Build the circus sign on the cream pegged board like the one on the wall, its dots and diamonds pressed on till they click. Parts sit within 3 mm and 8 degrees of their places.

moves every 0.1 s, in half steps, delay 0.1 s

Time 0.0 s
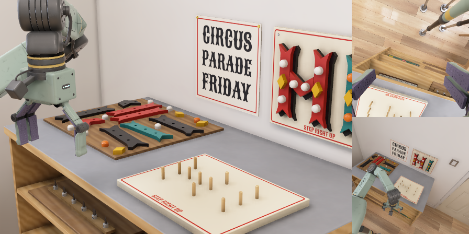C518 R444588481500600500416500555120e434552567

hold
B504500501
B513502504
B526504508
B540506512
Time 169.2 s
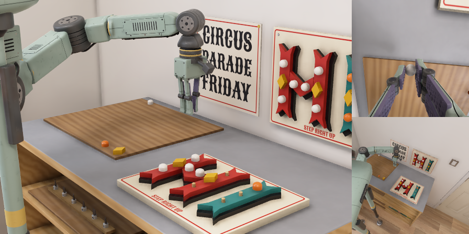C518 R511614629499600500426500433019e424563654

R525498385498504499500
R526498387498504500500
R525500385500504500500
R525502383500506500500
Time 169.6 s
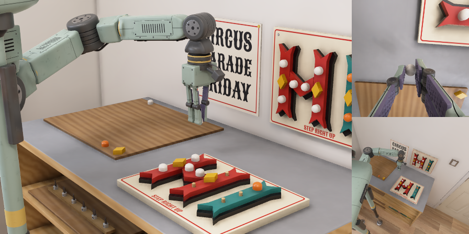C518 R517614602500600500424500435019e438561645

R525500383
R525500383498504500500
R525500385500504498500
R525500383500504498500
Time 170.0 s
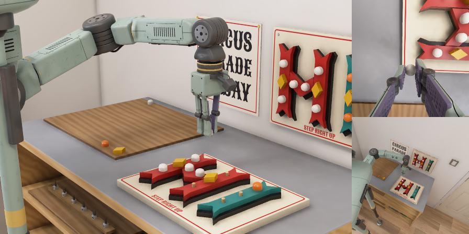C518 R522614578500600500422500438019e451560633

R525500385500504498500
R526504387498504500500
R524506389
R520510406
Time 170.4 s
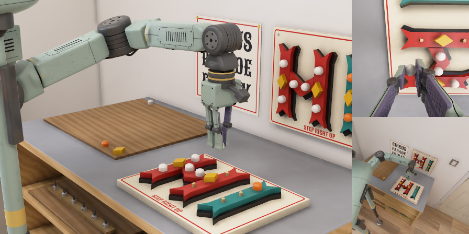C518 R527614555499600500421499439019e463560618

R513514437
R506514468500500498500
R503508489
hold
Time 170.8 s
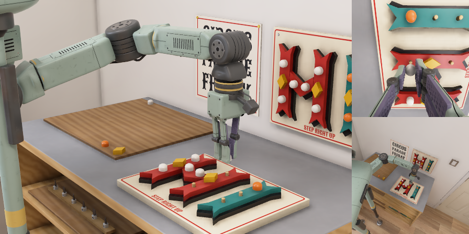C518 R529617546500600500420500439019e467562611

hold
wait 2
R500510500
R500522500
R500528500
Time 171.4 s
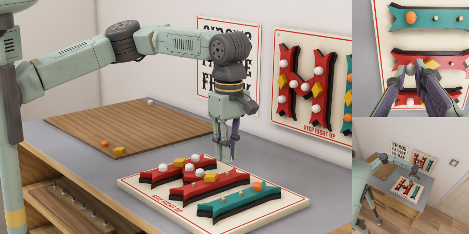C518 R529617546500600500420500439019e467562611

R500528500
R498524500
R500520500
R500516502
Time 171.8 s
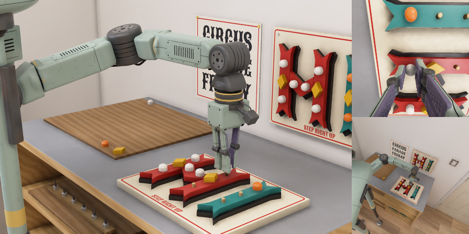C518 R529623545500600500420500440019e468565612

R500514500
R500512500
R500506500
hold
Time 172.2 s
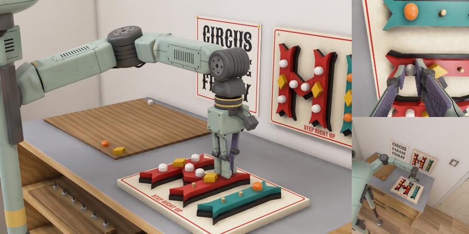C518 R529626546500600500420500439019e468566612

hold
R500500500500500500510
hold
hold
hold
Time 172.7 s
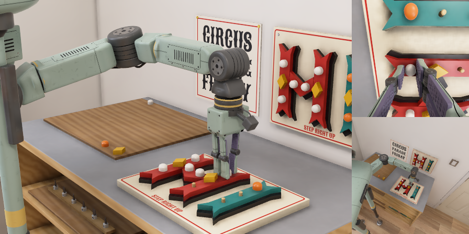C518 R529626546500600500420500439029e468566612

R500490500
R500472500
R497456511
R492450533
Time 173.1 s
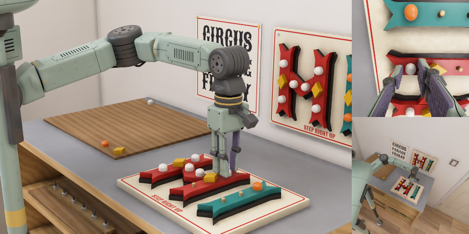C518 R529622546500600500420500440029e467563612

R483458564
R475472591500502500500
R469486608
R468494613500504502500
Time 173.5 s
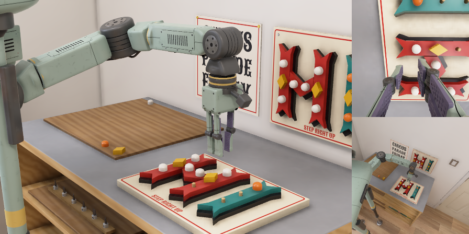C518 R525615560501600500420500440029e458560625

R466498615500504502500
R466500615
R466500615500502500500
R468500613500504502500
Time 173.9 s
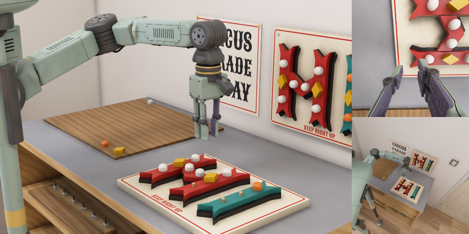C518 R519614581500600500419500442029e448560637

R466500615500504502500
R468500613500504502500
R466500615
R468502615502504500500
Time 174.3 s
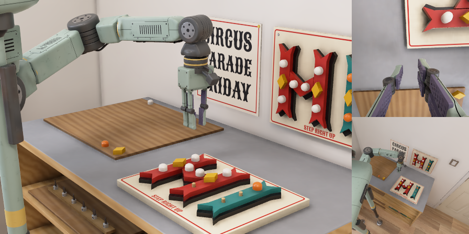C518 R511614607500600499417500444029e430562651

R468502613
R466500615500504500500
R468498613
R468500615500504502500
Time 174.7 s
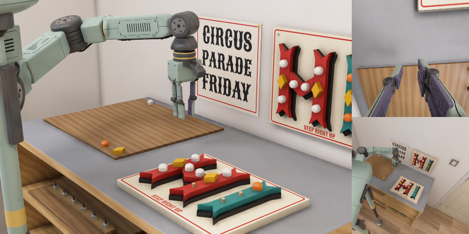C518 R505614628501600500416500446029e420564656

R466500615
R466500615502502500500
R466500613502502500500
R466500615502504500500
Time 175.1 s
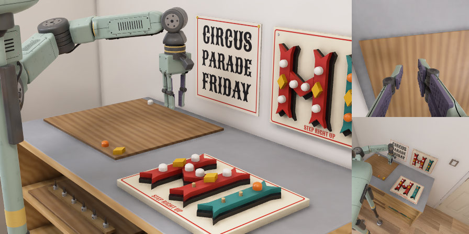C518 R498614654500600499415500448029e407566660

R468500615
R468500615502504500500
R467502617
R468502613500504502500
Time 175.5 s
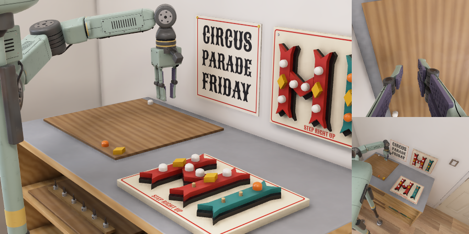C518 R491614678500600500413500450029e403568661

R468500615
R468500615502504500500
R468504613
R468508613502504500500
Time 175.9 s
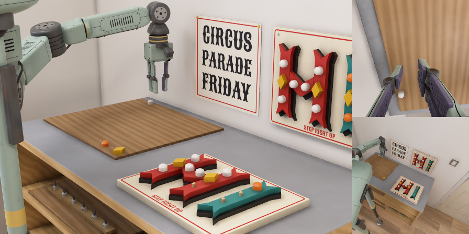C518 R484614701500600499412500452029e405569661

R470516612
R474528605
R478538586
R488542550
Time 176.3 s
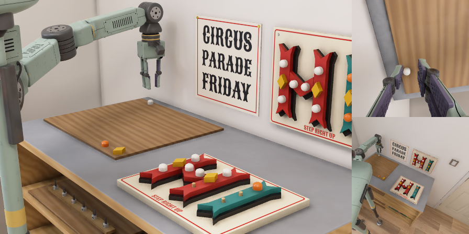C518 R477619723500600499411499453029e418572658

R496534524
R502520508
hold
hold
